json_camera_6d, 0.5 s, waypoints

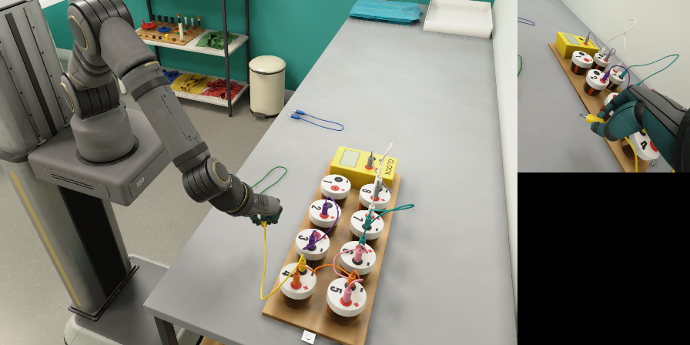R 11 104 858, -2 58 82, 100 -6 7, 2, tips 14 29 104, 13 50 104, 6 38 53. Base. Camera 730, -1 -78 -63
{"arm": {"position": [0.011, 0.104, 0.858], "rotation": [-0.092, -0.814, 0.573, 0.996, -0.063, 0.071], "gripper": 0.002, "thumb": [0.014, 0.029, 0.104], "index": [0.013, 0.050, 0.104], "middle": [0.006, 0.038, 0.053]}, "base": [0.000, 0.000, 0.000]}

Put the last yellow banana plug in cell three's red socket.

{"arm": {"position": [0.060, 0.053, 0.814], "rotation": [-0.078, -0.398, 0.914, 0.996, -0.066, 0.056], "gripper": 0.000, "thumb": [0.014, 0.032, 0.103], "index": [0.014, 0.046, 0.103], "middle": [0.006, 0.038, 0.053]}, "base": [0.000, 0.000, 0.000]}
